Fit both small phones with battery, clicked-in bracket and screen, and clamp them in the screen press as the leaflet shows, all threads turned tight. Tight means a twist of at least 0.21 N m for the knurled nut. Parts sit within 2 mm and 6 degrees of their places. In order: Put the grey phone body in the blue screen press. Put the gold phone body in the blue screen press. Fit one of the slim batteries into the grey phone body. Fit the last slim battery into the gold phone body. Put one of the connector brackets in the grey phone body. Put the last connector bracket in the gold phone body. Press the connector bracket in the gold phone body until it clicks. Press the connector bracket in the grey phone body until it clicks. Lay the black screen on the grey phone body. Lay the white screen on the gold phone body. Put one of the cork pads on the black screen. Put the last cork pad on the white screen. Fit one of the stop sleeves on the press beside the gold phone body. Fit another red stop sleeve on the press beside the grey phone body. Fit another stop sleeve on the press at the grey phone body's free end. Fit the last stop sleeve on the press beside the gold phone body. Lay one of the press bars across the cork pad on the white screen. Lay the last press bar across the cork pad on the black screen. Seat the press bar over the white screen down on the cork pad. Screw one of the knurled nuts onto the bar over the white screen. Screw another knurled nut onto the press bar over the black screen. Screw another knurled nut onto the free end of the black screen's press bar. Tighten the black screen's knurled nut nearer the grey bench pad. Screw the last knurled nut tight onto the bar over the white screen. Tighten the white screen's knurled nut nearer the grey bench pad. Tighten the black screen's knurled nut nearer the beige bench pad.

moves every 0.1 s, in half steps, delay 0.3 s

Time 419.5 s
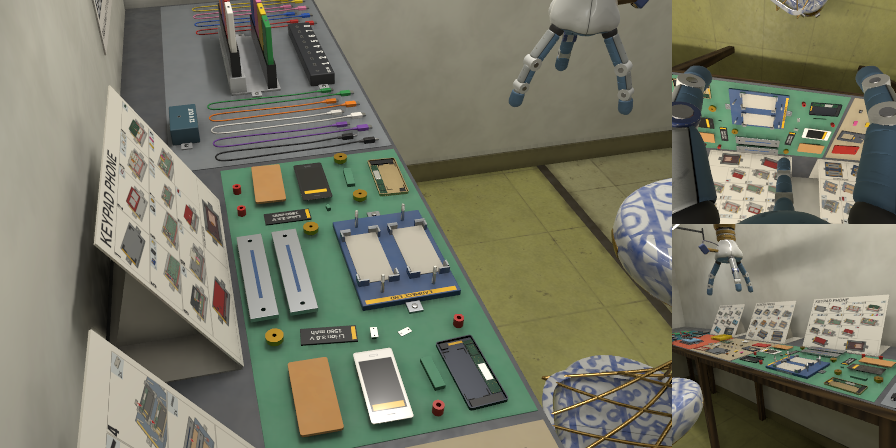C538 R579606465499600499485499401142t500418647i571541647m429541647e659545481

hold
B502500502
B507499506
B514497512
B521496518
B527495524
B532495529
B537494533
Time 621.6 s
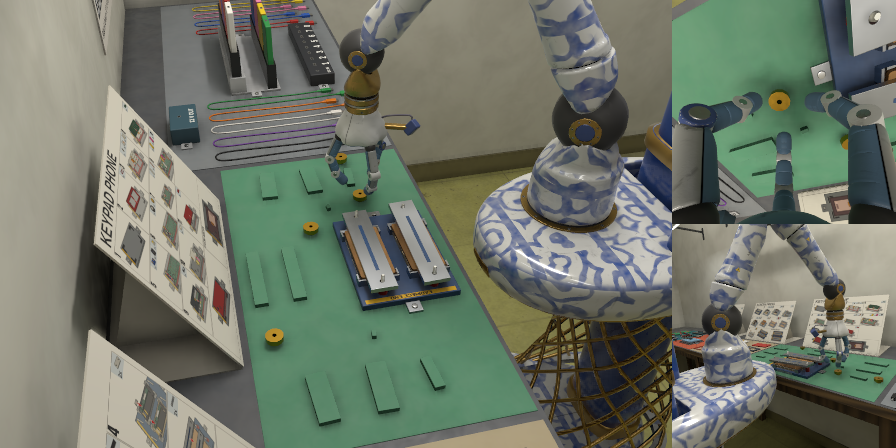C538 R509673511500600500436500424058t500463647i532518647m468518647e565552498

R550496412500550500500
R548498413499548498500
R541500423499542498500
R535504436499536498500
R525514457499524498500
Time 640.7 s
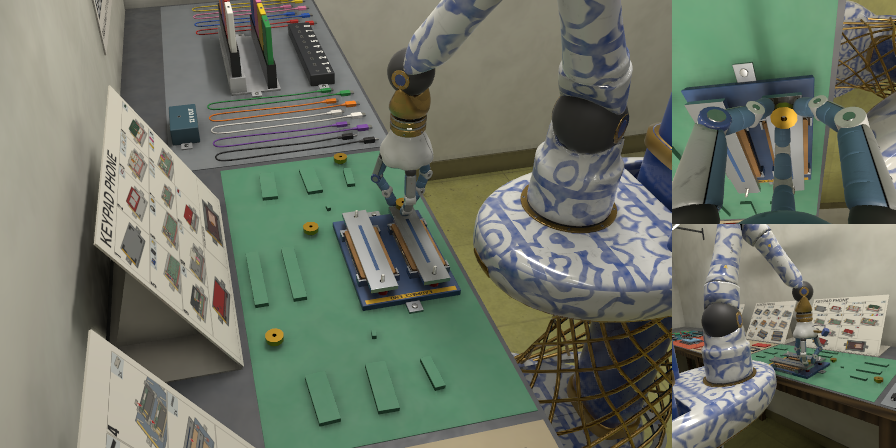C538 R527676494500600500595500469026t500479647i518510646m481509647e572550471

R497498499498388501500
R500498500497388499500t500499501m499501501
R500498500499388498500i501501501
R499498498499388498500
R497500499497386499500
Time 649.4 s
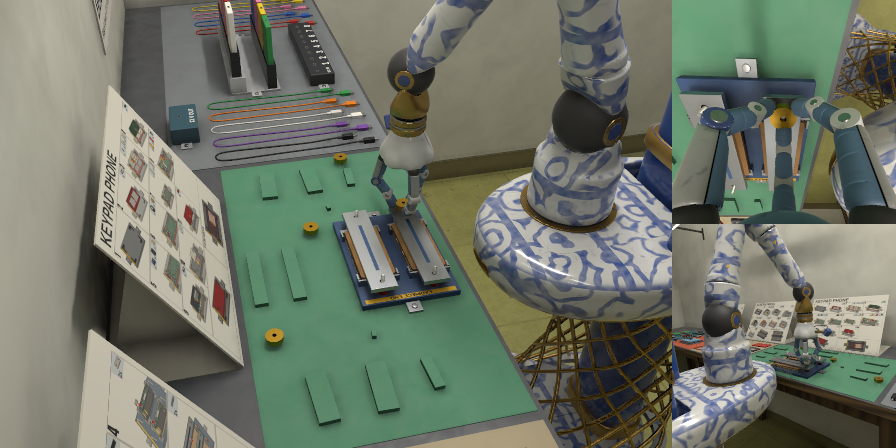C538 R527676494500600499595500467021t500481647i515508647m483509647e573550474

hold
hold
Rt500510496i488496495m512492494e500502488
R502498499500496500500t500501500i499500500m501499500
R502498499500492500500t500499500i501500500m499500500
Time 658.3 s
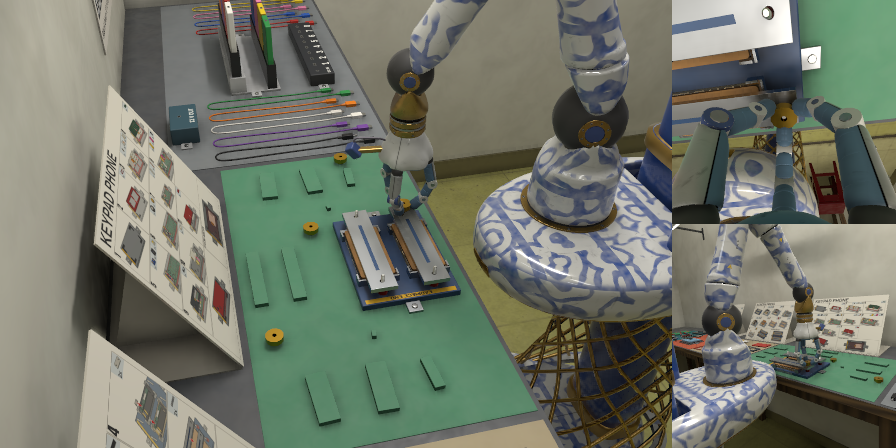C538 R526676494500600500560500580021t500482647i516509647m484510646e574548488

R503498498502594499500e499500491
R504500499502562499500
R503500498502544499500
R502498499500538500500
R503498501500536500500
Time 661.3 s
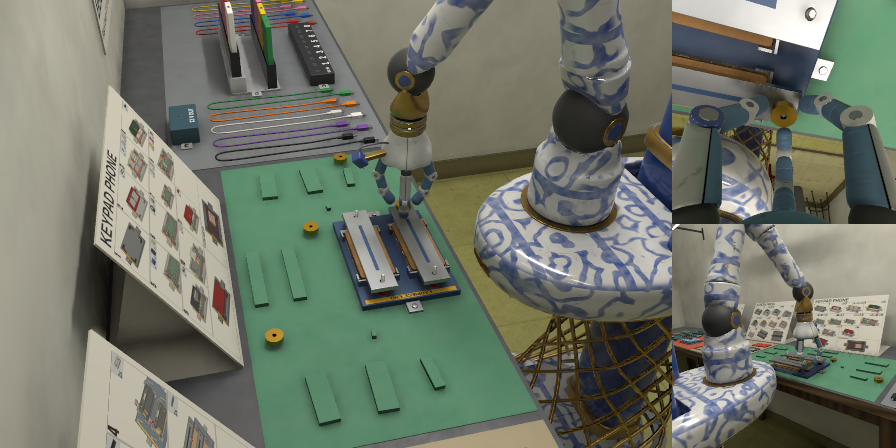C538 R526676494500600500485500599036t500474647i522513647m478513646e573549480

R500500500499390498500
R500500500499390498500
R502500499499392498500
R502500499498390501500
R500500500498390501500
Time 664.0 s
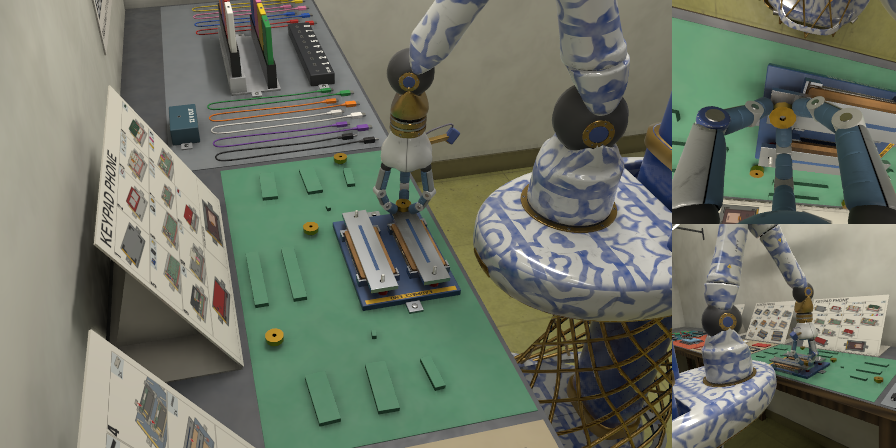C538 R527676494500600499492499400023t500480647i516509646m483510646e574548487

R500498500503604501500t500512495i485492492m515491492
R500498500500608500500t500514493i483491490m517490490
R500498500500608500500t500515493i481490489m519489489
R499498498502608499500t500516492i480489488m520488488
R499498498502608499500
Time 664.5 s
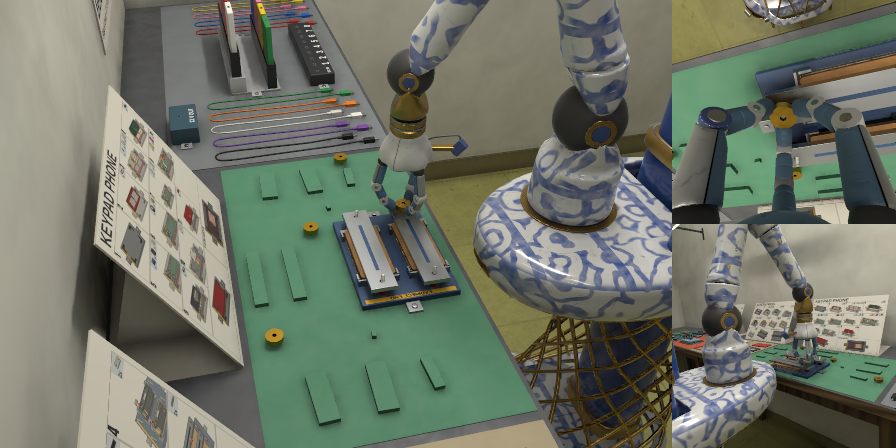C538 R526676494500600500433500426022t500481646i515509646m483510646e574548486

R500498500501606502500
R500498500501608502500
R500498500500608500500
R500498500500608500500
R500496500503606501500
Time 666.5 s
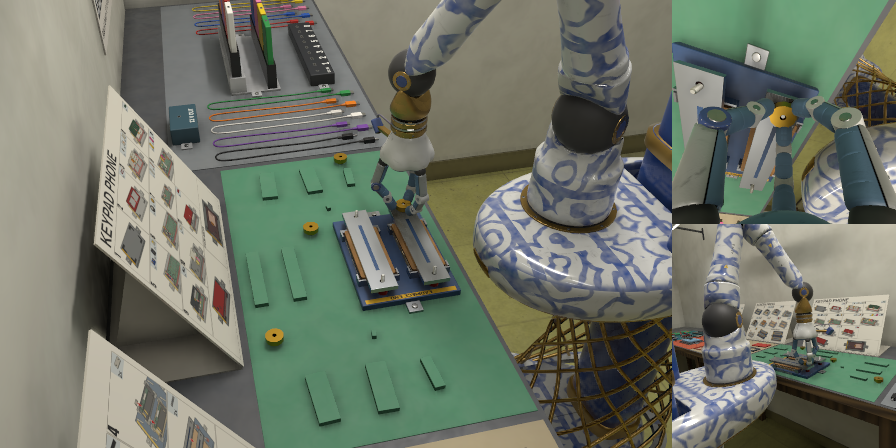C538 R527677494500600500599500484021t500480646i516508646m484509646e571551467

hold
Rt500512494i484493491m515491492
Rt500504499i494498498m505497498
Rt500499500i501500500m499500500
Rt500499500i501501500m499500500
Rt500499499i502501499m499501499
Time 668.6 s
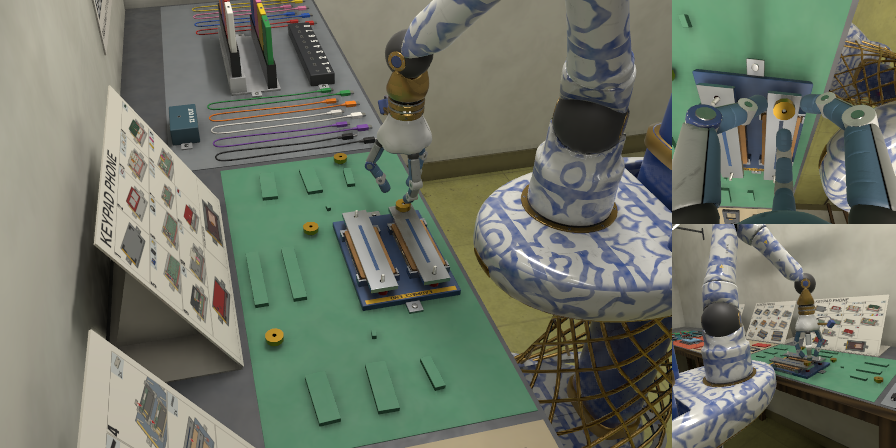C538 R524669498500600500600500496039t500473646i524513647m476514646e574550467

R474500548500406500500
R474500548498406501500
R472500549498406501500
R474500548500406500500
R474500548500406500500
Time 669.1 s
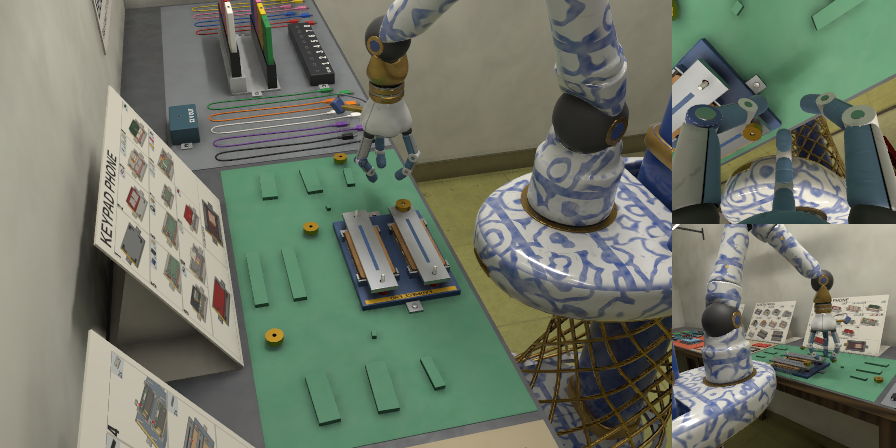C538 R517669512501600500565500576039t500473646i524513647m476514646e565552477

R474500548498406501500
R472500549498406501500
R471500547498406501500
R474500548500404500500
R474502548500406500500
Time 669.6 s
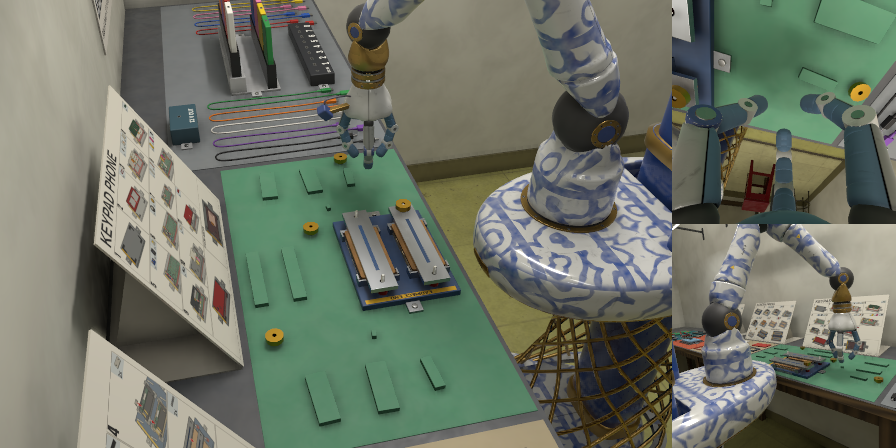C538 R510669526500600500481500598039t500473646i524513647m476514646e558555486

R474504548498406501500
R474508548498406501500
R476514547500410500500
R477526541500420500500
R480536535498432501500
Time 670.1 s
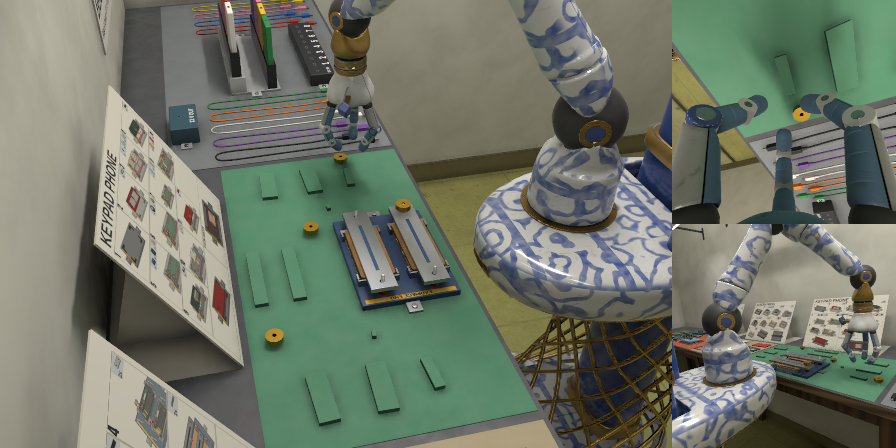C538 R502670539500600499411501545039t500473646i524513647m476514646e552559498

R487538520498456501500
R495534510501480502500
R499520503501492502500
hold
hold
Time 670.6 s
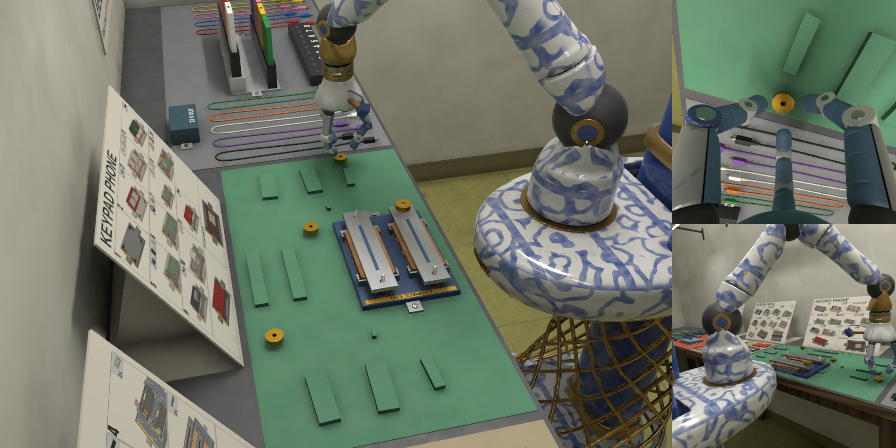C538 R498679547501600499400501494039t500473646i524513647m476514646e546566507

hold
hold
R500506500
R501514497
R501518497
R500518500
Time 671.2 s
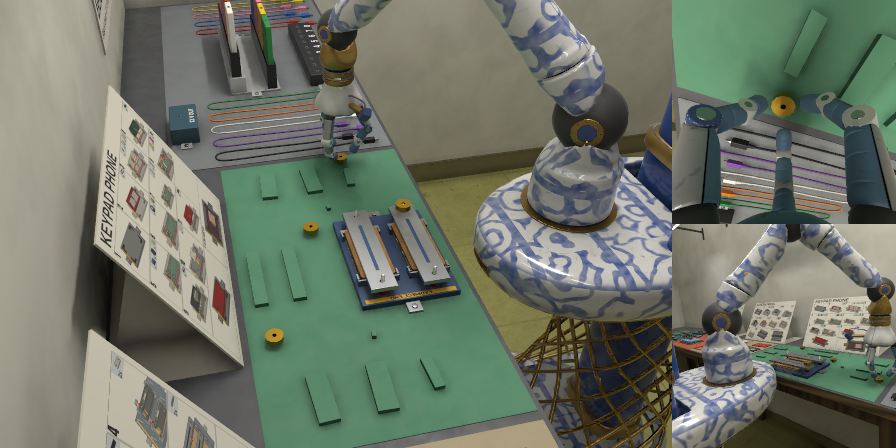C538 R498680547500600500400500493039t500473646i524513647m476514646e546566507

R500514500
R500510500
hold
hold
hold
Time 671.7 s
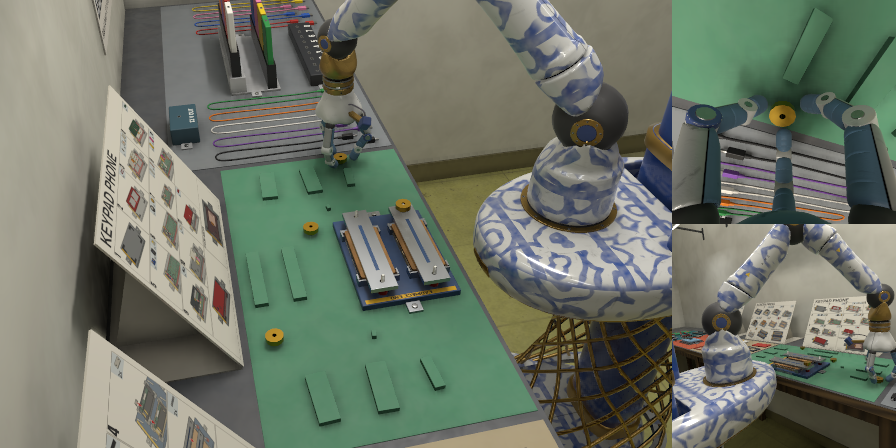C538 R498685547500600500400500493039t500473646i524513647m476514646e544568508

Rt500504500i496498500m504498500
hold
Ri495498500m504498500
Rt500504501i495498500m504498500
Ri496498500m504498500
Rt500504500i496497500m504498500
Rt500499500i496497500m504497500
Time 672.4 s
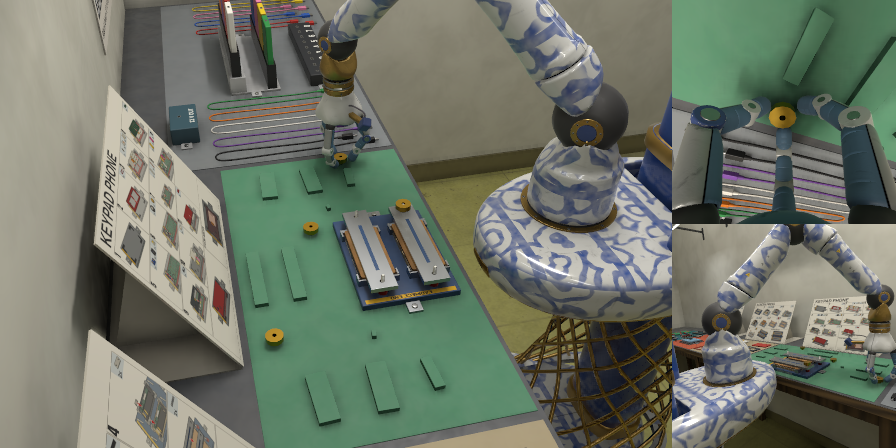C538 R498685547500600500400500493030t500477646i520511647m480512646e544568508

Rt500502499i499499499m501499499
Rt500507497i493497496m507496496
Rt500512495i488494493m512494493
Rt500513494i485492492m515491492
Rt500512495
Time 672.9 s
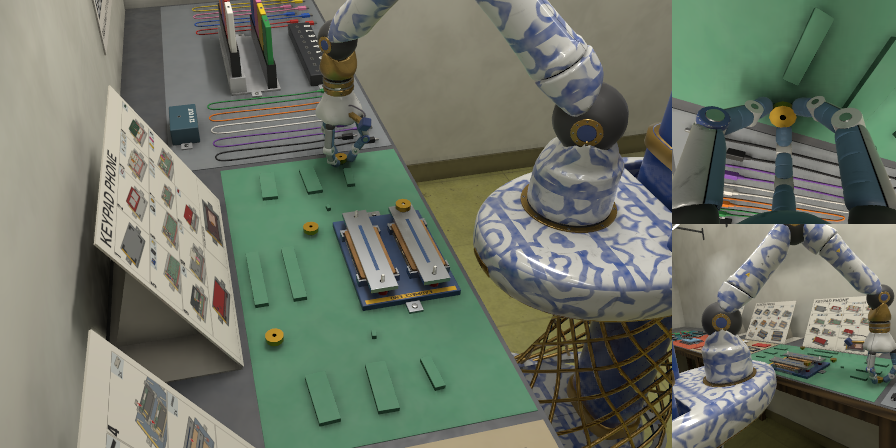C538 R498685547500600500400500493025t500479647i517509647m482510647e544568508

hold
hold
R500496500i486493493
R500492500
R501478497500496500500
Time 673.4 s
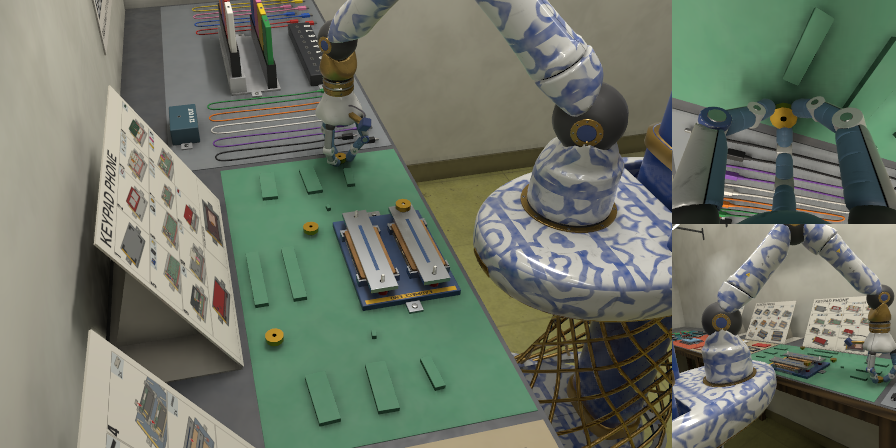C538 R498685547500600500400500493021t500481646i515508646m484510646e544568508

R500462493500488500500
R502450482500468500500
R505448468500446500500
R506456455499426498500
R508468450499414498500
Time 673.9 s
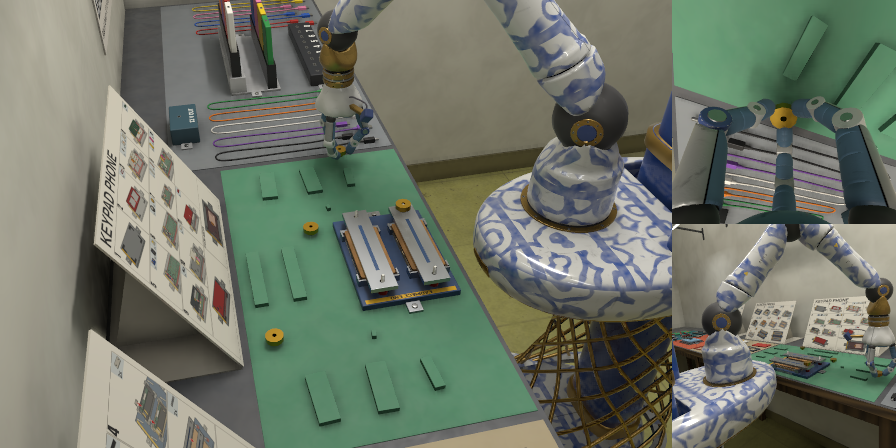C538 R498677545500600500402500481021t500481646i515509646m484510646e548564506

R507478448500412500500
R507486448497412499500i485494493m514490492
R507492448497410499500
R507496448499410498500
R508496447499410498500
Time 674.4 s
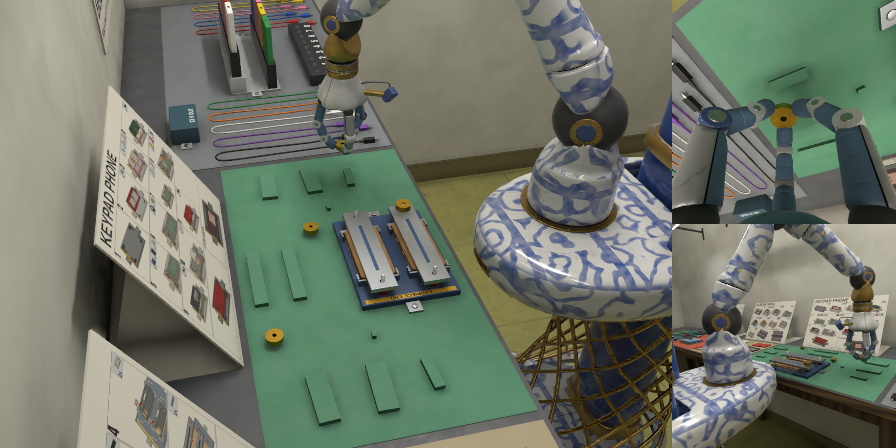C538 R500669531500600500445500417021t500481646i515509646m483510646e558557503

R508498447497412499500
R508500447497412499500
R507500448498410501500
R507500448498410501500e511492488
R509498448497412499500
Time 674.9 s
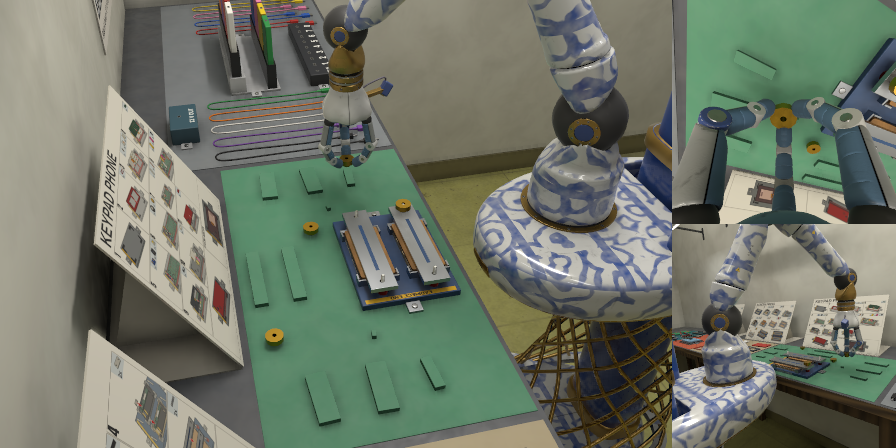C538 R502668516501600500528500404021t500481646i515509646m483510646e562554501

R508498447497410499500
R508500450498412501500
R505500453500418500500
R506500458499426498500
R507500460497432499500e504504531
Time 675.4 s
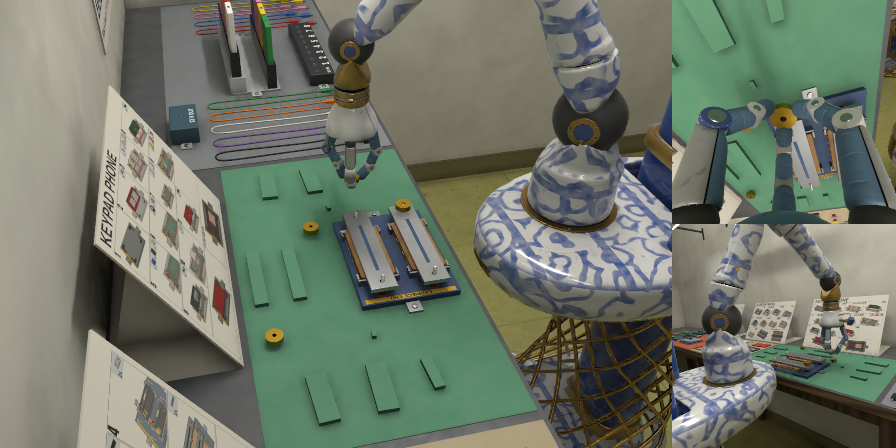C538 R504668502500600500591500459021t500481646i515509646m483510646e565552498

R507502460497436499500e503514567
R504506469498446501500e497520572
R500514478498462501500e491520552
R500514486498480501500e490514528
R500506493498492501500
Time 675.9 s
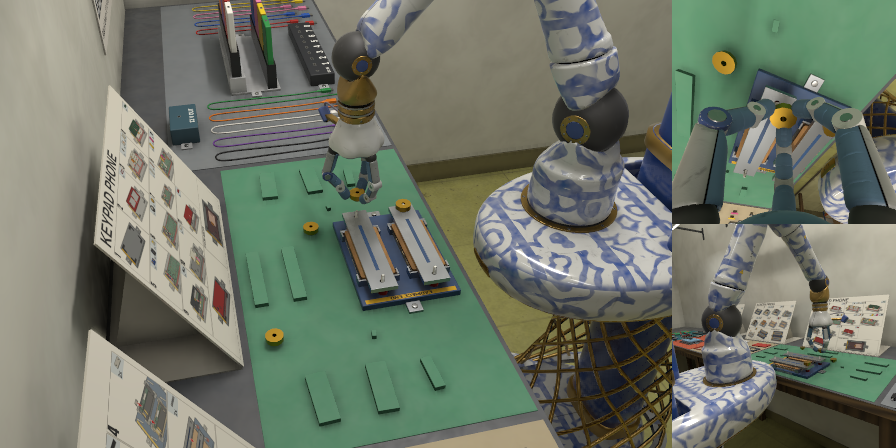C538 R506669491501600500598499521021t500481646i515509646m483510646e565555509

hold
hold
hold
R499502503
R499506503e494506513
R499512503e490510518
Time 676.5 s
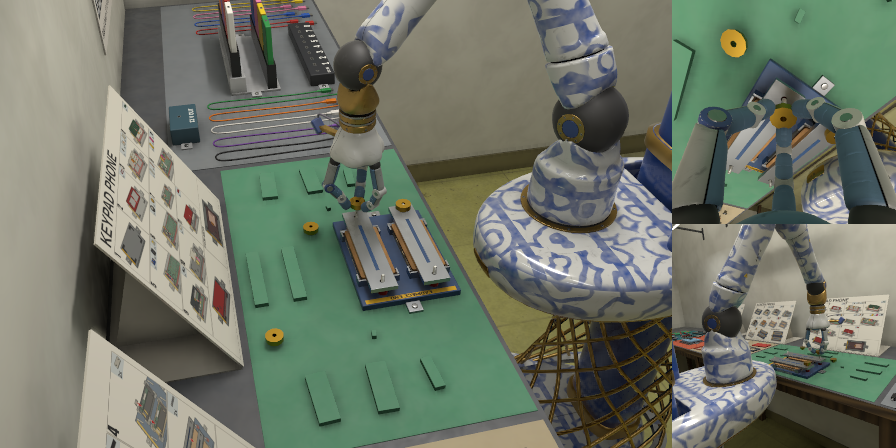C538 R506671489500600500595500531021t500481646i515509646m483510646e564556512

R500516500e487512516
R502516499e487512513
R500514500e490512511
R500508500e494508506
hold
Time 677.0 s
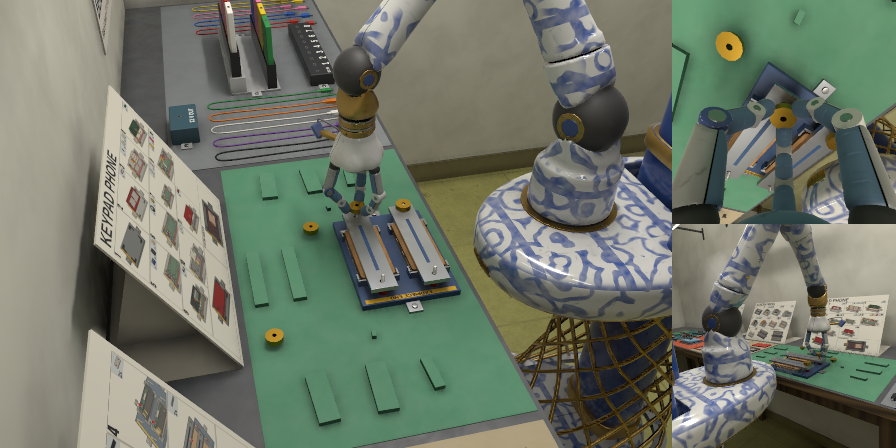C538 R506674490500600500595500531021t500481646i515509646m483510646e562559516

hold
R502502499502548499500t500513494i483493491m518490490e497502499
R502504499502596499500t500515493i481492489m520489488
R501504497500612500500m520488488
R501502497500614500500
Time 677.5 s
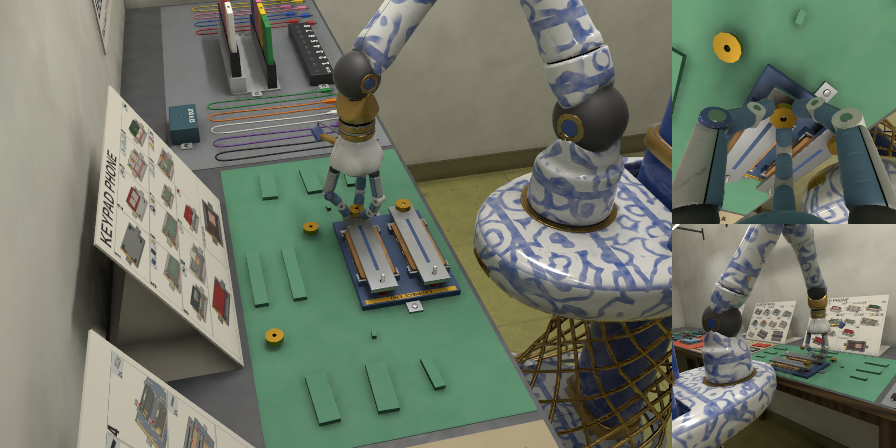C538 R506675490500600500599500516021t500481646i515509646m483510646e561560517

R501502497502614499500i480492489m519487489
R501502497502614499500
R501502497502614499500
R501502497500616500500
R499502496500616500500
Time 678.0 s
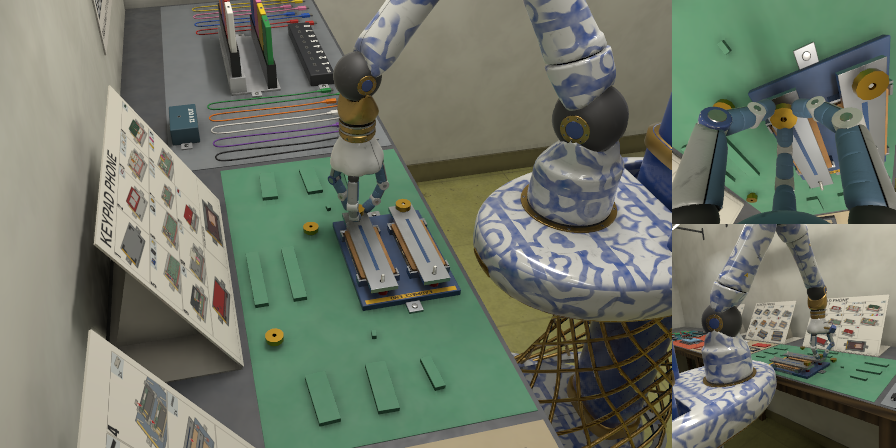C538 R506676489500600500562500421021t500481646i516508646m484510645e561556507

R498502497502614499500i479493489
R498502497502614499500
R499502498500614500500
R497502499500616500500
R497502499502616499500
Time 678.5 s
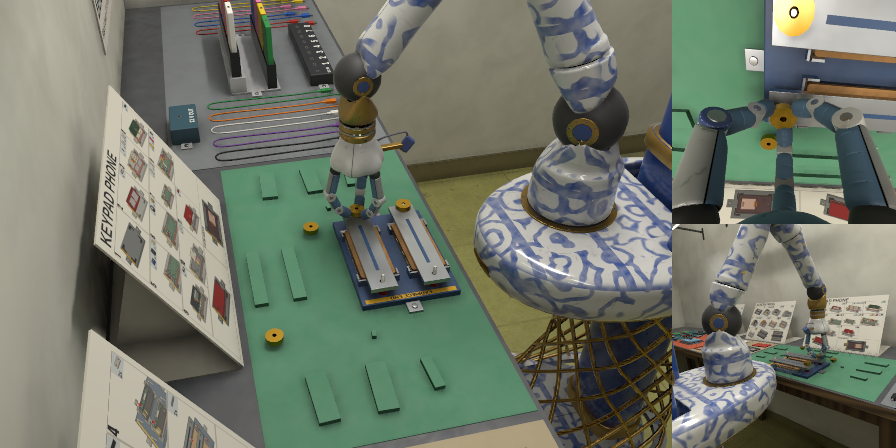C538 R506676489500600500459500409021t500481646i515508646m484510646e561554498

R497502499503614501500
R498502501501614502500
R498502501500614500500
R498502501500616500500
R498502501501614502500i479494489m519487488
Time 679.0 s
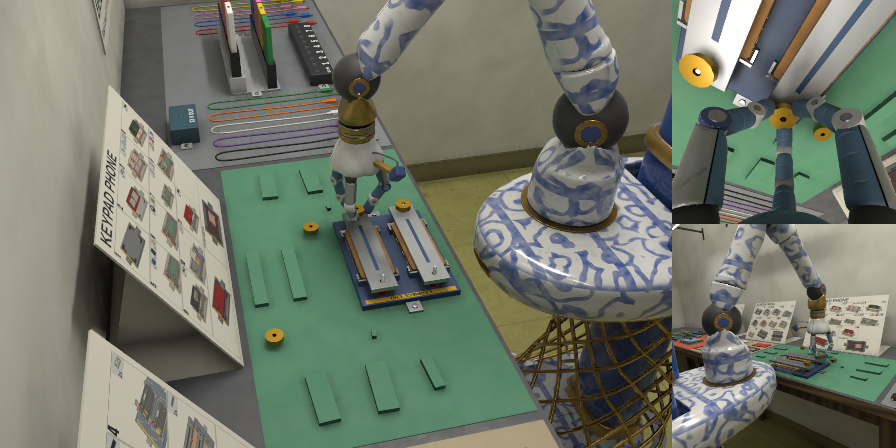C538 R506676489500600500400500494021t500481646i515508646m484510646e561554492

R499500503503614501500
R499500503502614499500
R501502502501616502500
R501500502501616502500
R501500502503614501500
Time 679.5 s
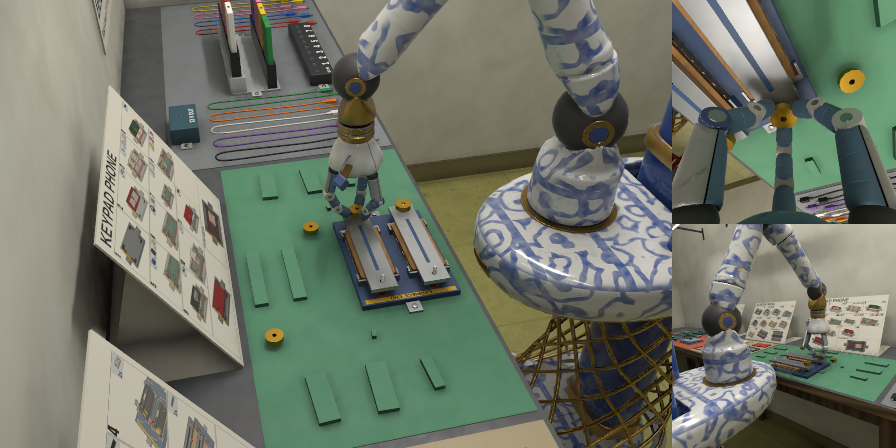C538 R505676489501600500448501585021t500481646i515509646m484510646e560554486

R503502501502614499500e498500487
R504500502501614502500
R504500502501614502500
R504500499502614499500
R503500501502614499500
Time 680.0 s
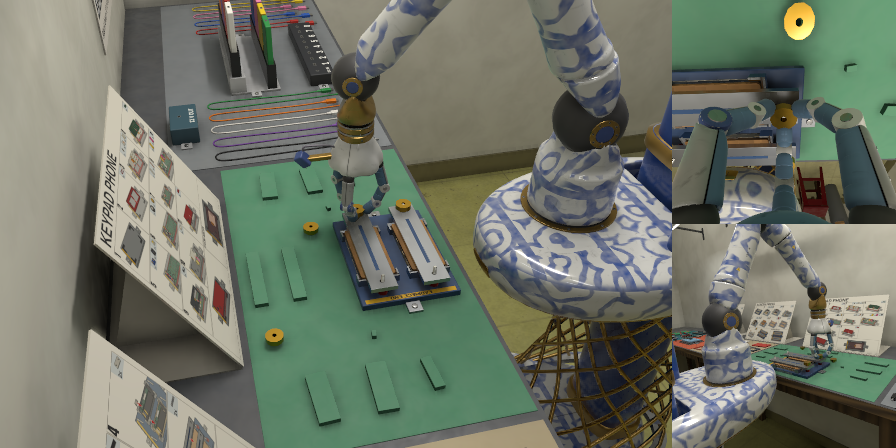C538 R505676489500600500552500586021t500481646i515509646m483509646e560554481

R504500499503612501500
R504500499503600501500
R503502501500588500500e496510457
R503500501500574500500e493516435
R502500499502540499500
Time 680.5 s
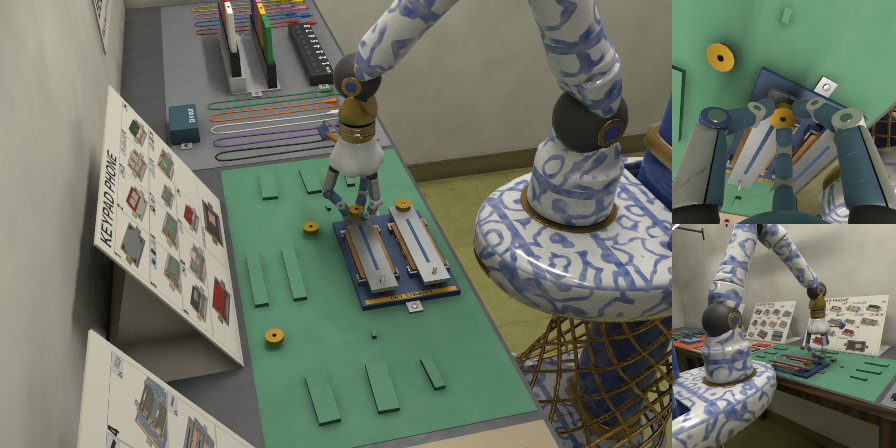C538 R506676489500600500600500499021t500481646i514509646m483509646e560554475

Ri481494490
R502500499500502500500
hold
hold
R502500499500498500500t500510496i487495494m514492493e499504491
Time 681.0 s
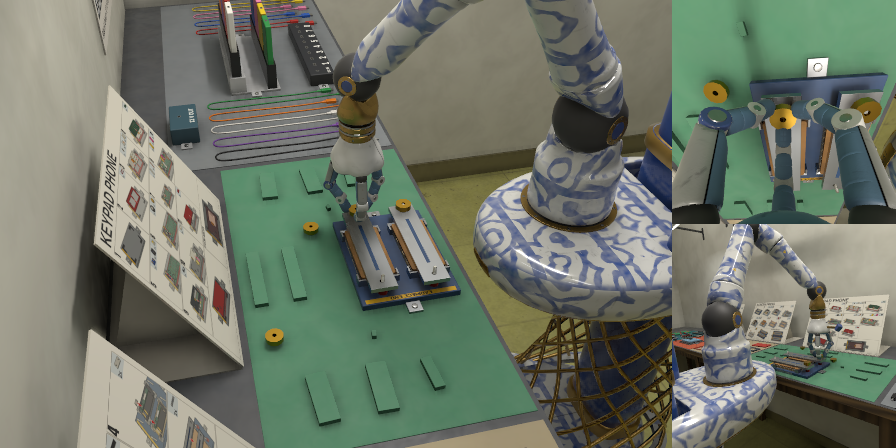C538 R506676489500600500594500465021t500481646i514509645m483509646e559556466

R502500499500496500500t500502499i497499499m503498499e498506487
R502500499500492500500t500499500i501500500m499500500e498504489
R502500499499484498500t500499500i501501500m499501500e499504491
R500500500499452498500t500499500i501501500m499501500e498504494
R500500500500416500500t500498500i502502500m499502500
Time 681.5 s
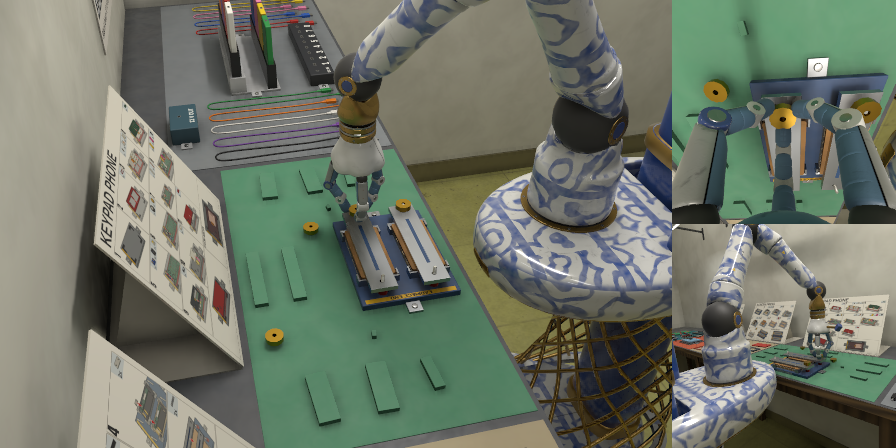C538 R506676489500600500595500468024t500479646i515509646m482509646e559557464

R500500500500398500500t500497499i503502499m497502499
R498498501499390498500m498502499
R497498499499388498500i503502500m499501500
R500498500497388499500i504501501m499501501
R500498500497386499500t500499501i503501501
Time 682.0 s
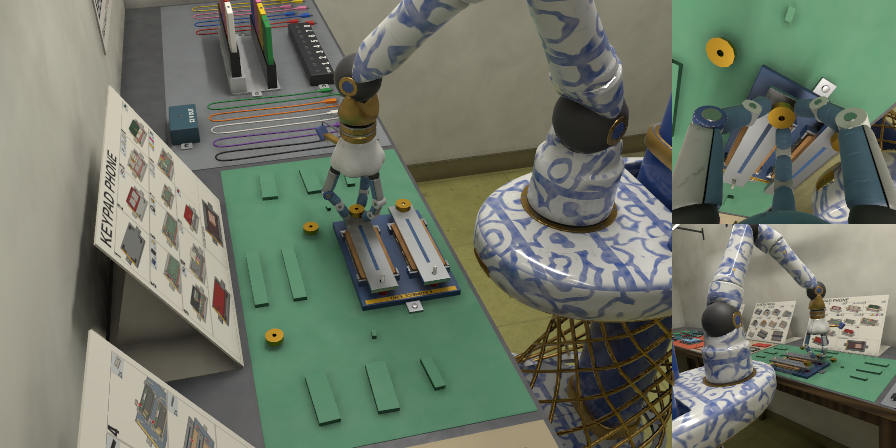C538 R506676489501600500590499543031t500476646i518511645m479511646e560556468

R498498501497386499500
R498500501499388498500i502501500
R500500500498388501500
R499500498498388501500i501500500
R499500498499388498500
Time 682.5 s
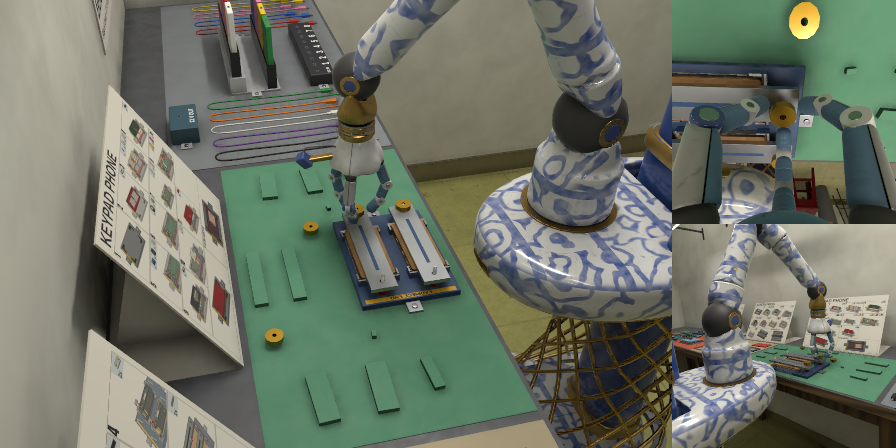C538 R506675489501600500504500600035t500474647i521513646m478512647e560554476

R499500498499388498500
R500500500497388499500
R500500500497388499500
R500500500499388498500
R500500500500388500500
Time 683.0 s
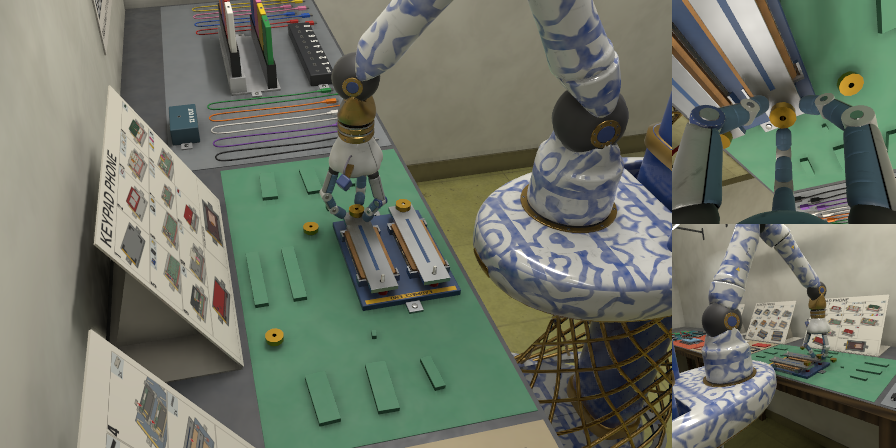C538 R505675489500600500414500550036t500474647i523513646m478512647e560554482

R502498499498388501500
R502498499497386499500
R500500500499388498500
R500502500499386498500
R502500499500388500500
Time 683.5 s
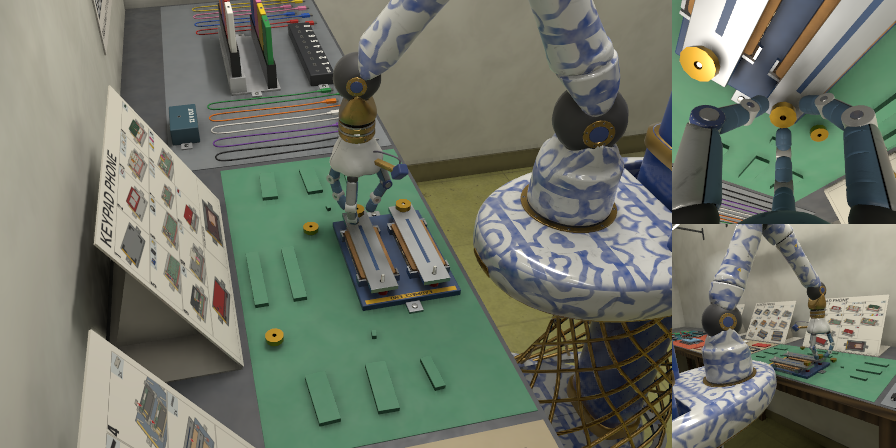C538 R506675489500600500415500447036t500474647i523513646m478512647e561553488

R502500499498388501500
R500500500497388499500
R501500502499386498500
R501500502500386500500
R501500502498388501500
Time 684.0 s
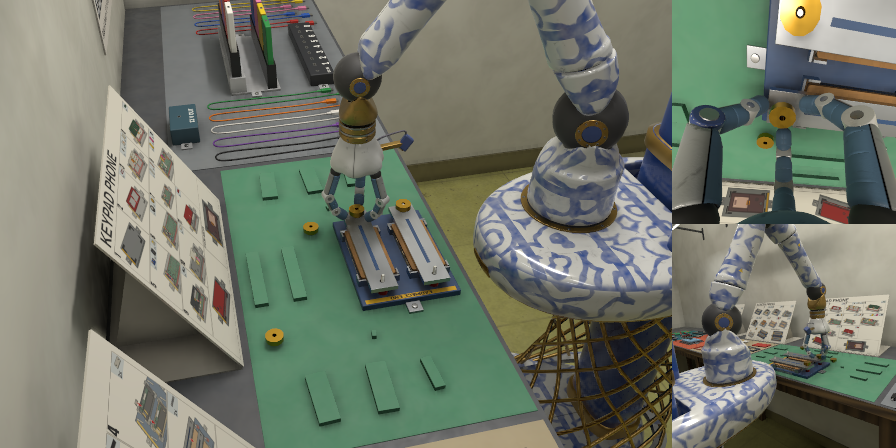C538 R506676489500600500507500400036t500474647i523513646m478513647e561554493

R501500502497388499500
R501500502499388498500
R500500500498388501500
R500500500498388501500e501508542
R500500500498396501500e499518565
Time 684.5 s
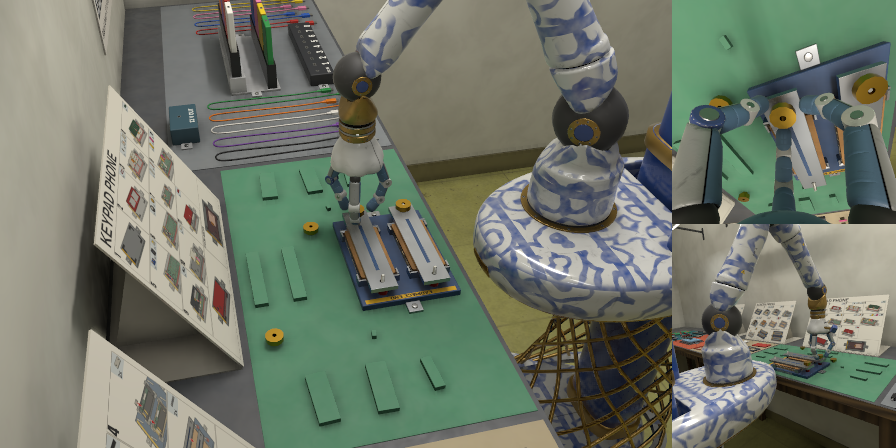C538 R506676489501600500592499460036t500474647i523513646m478513647e561555500

R498500501498436501500
hold
R500500500500498500500
hold
Rt500503500i499499501m502499500
